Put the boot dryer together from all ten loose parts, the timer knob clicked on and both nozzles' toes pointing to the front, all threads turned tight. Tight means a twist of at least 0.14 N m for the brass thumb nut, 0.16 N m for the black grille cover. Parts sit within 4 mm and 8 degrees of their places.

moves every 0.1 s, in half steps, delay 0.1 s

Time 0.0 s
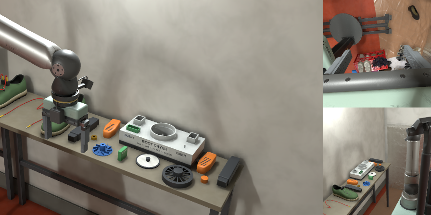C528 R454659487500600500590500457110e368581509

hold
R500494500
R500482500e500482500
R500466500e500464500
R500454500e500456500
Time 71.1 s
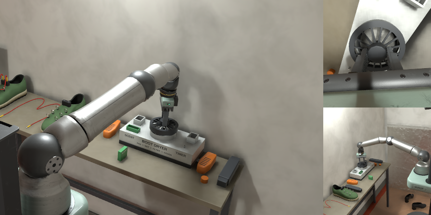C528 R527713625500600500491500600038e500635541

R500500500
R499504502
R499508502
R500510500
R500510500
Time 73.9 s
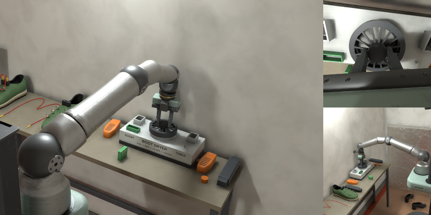C528 R527716625500600500595500468038e494632545

R498502499500590500500
R498504499500590500500
R498504499500590500500
R498504499500590500500
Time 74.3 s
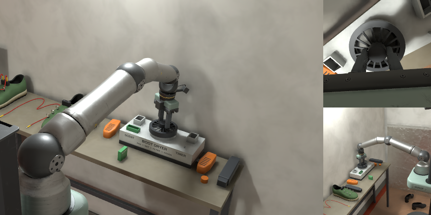C528 R527717625500600500551500414038e491631546

R498504499500590500500
R498504499500590500500
R498504499500590500500
R497504501500592500500
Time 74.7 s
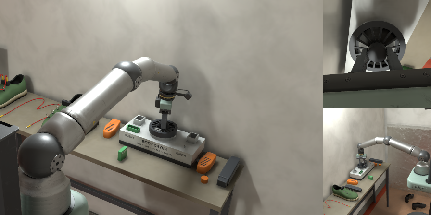C528 R527717625500600500485500401038e488631548

R497504501500592500500
R497502501502588501500
R497502501502562501500
R499502502500526500500
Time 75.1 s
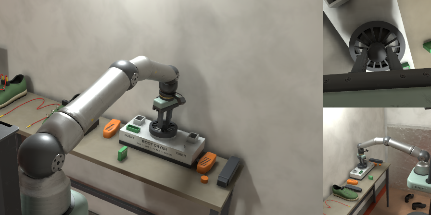C528 R527717625500600500425500434038e485630549

hold
hold
R500500500500500500500
hold
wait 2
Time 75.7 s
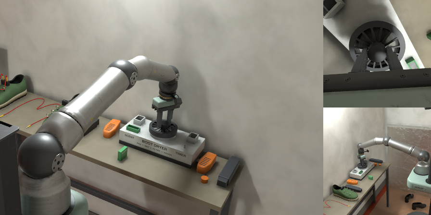C528 R527717625500600500417500444038e485631550

R500500500500500500513
hold
hold
hold
R500500500500492500500
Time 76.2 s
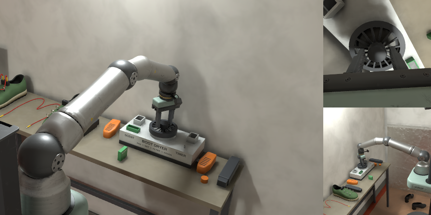C528 R527717625500600500417500444051e485631550

R499500502500452500500
R499500502500412500500
R500500500500396500500
R501500498500392500500
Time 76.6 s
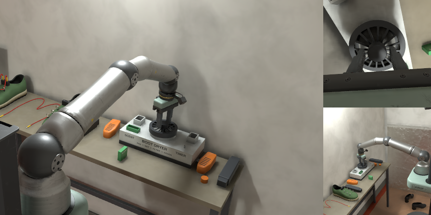C528 R526717625500600500442500418051e486631549

R501498498500392500500
R500498500500392500500
R500498500500392500500
R500500500500392500500
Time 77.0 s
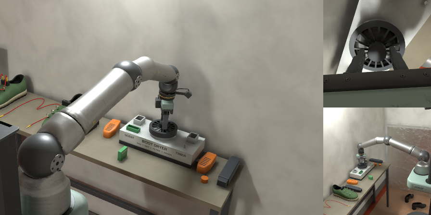C528 R527716625500600500521500402051e489630547

R500500500498392499500
R500500500498390499500
R500502500500390500500
R501502498500392500500
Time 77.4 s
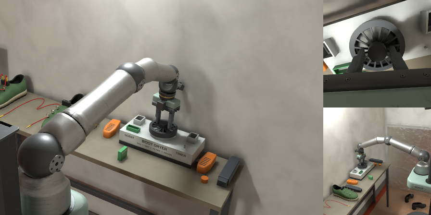C528 R526716625500600500587500451051e492631546

R500500500500392500500
R499500502500392500500
R502500501500392500500
R500500500500392500500e518510491
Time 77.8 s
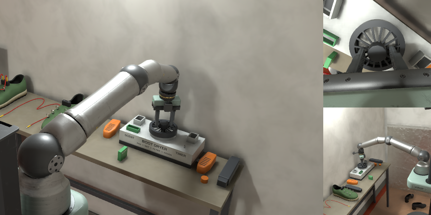C528 R527717625500600500595500532051e494632544

R500500500500392500500
R500500500500392500500
R500500500501392498500
R500500500501398498500
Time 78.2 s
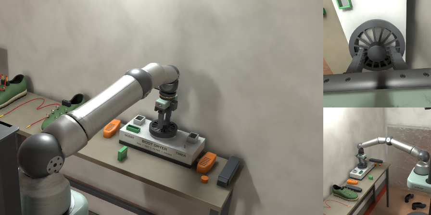C528 R526717625500600500540500592051e498634543

R500498500500438500500
R500500500500480500500
hold
R500500500500500500500
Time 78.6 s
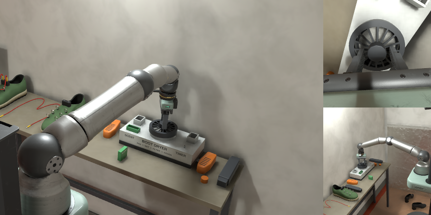C528 R527716625500600500492500600051e499635542

hold
R500500500500500500460
R500500500500500500460
R500500500500500500462
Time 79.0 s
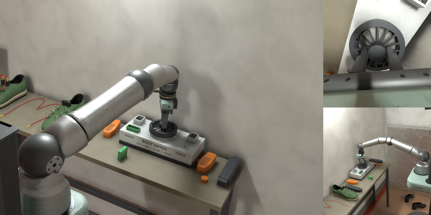C528 R527716625500600500492500600038e499635542

hold
R500500500500508500500
R500500500500548500500
R500500500499588502500
R500500500499604502500
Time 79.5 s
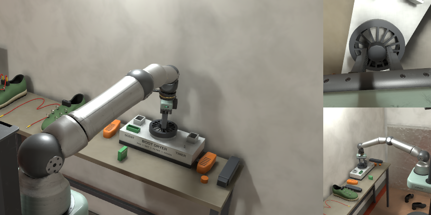C528 R527716625500600500508500600038e498634542

R500500500500608500500
R500500500500608500500
R500500500499608502500
R500500500499608502500e493500506
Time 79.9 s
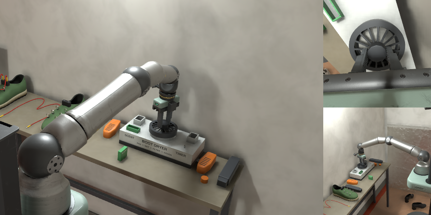C528 R527717625500600500578500562038e496633544

R500500500499610502500
R500500500499608502500
R500500500499608502500
R500500500499608502500
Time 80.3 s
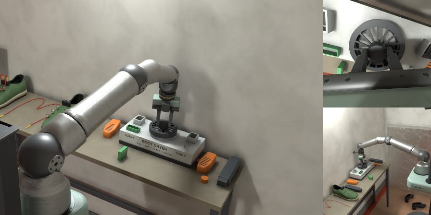C528 R527717625500600500599500483038e493632545

R500500500500608500500
R500500500500608500500
R500500500500608500500
R500500500500608500500
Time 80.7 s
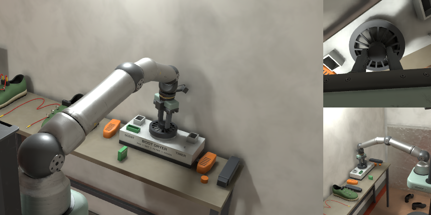C528 R527717625500600500554500416038e490631547

R500500500500608500500
R500500500500608500500
R500500500500608500500e495500502
R500500500500608500500
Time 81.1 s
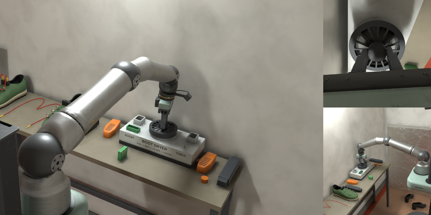C528 R526717625500600500473500404038e487631549

R500500500500602500500
R500500500500562500500
R500500500500520500500
hold
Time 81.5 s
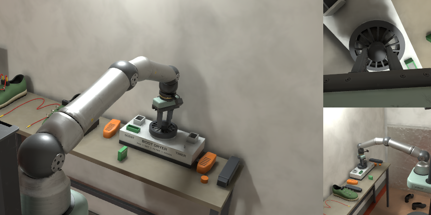C528 R527717625500600500419500442038e485631550

hold
R500500500500500500513
hold
hold
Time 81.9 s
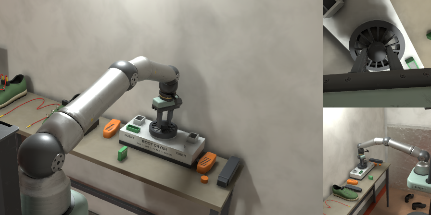C528 R527717625500600500418500443051e485631550

hold
R500500500500476500500
R500500500500430500500
R500500500500400500500
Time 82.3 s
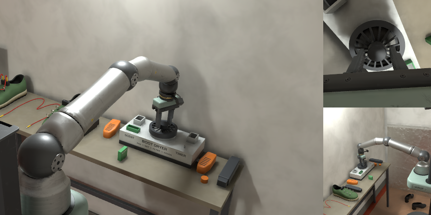C528 R526717625500600500427500431051e485631550

R500500500500392500500
R500500500500392500500
R500502500500392500500
R501502498500392500500
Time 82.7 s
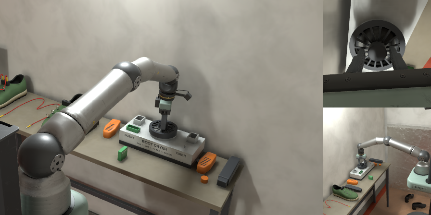C528 R526717625500600500501500400051e488631548

R500500500500392500500
R500498500500392500500
R500500500500392500500
R500500500500390500500
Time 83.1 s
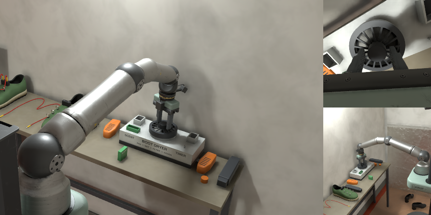C528 R527717625500600500575500434051e491631547

R500500500500390500500
R500500500500392500500
R500500500500392500500
R500500500500392500500
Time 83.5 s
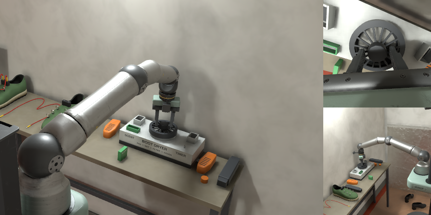C528 R526717625500600500599500512051e493632545

R500500500500392500500e517510492
R500500500500392500500
R501500498500392500500
R500500500500392500500
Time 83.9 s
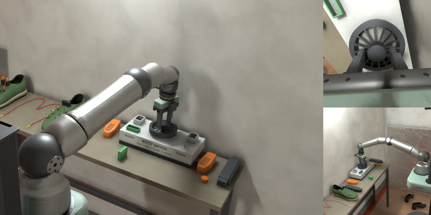C528 R527717625500600500558500582051e497634543

R500500500500392500500
R500500500500416500500
R500500500500460500500
hold
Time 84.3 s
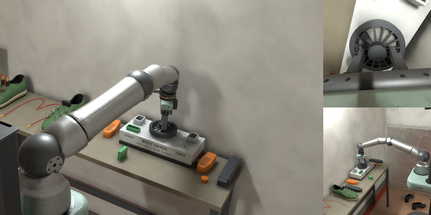C528 R527717625500600500493500600051e499635542

hold
hold
R499500502500500500460
R499500502500500500460
R498500499500500500461
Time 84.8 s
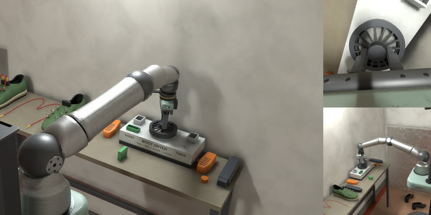C528 R527717625500600500492500600038e499636542

hold
R500500500500524500500
R498502499500570500500
R498502499500600500500
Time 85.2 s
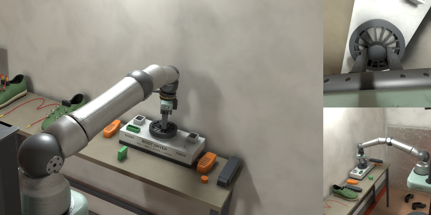C528 R527717625500600500507500600038e498635543

R498502499500608500500
R500502500500608500500
R499502502500608500500e494498504
R499502502500608500500
